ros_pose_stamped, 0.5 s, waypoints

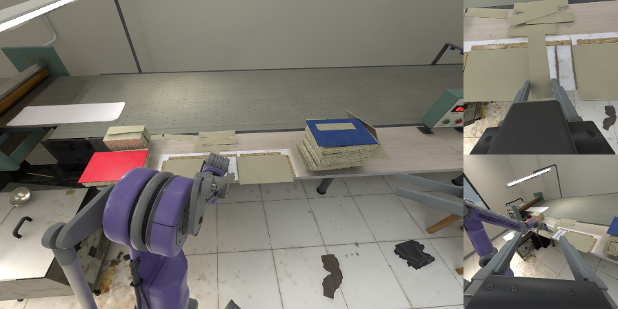R 419 -55 435, -9 97 -23, 91 -1 -41, 80. L 391 468 75, 38 43 -82, 74 -67 -1, 45. Camera 19 52 770, 51 45 -73, 66 -75 0
right_pose: {position: {x: 0.4194, y: -0.0553, z: 0.4355}, orientation: {x: -0.641, y: -0.452, z: -0.311, w: 0.537}}
right_gripper: {position: 0.0800}
left_pose: {position: {x: 0.3911, y: 0.4681, z: 0.0754}, orientation: {x: -0.871, y: -0.387, z: -0.275, w: 0.127}}
left_gripper: {position: 0.0446}

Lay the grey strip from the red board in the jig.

right_pose: {position: {x: 0.4197, y: -0.0551, z: 0.4354}, orientation: {x: -0.641, y: -0.452, z: -0.311, w: 0.537}}
left_pose: {position: {x: 0.3980, y: 0.4518, z: 0.0377}, orientation: {x: -0.880, y: -0.366, z: -0.280, w: 0.116}}
left_gripper: {position: 0.0351}
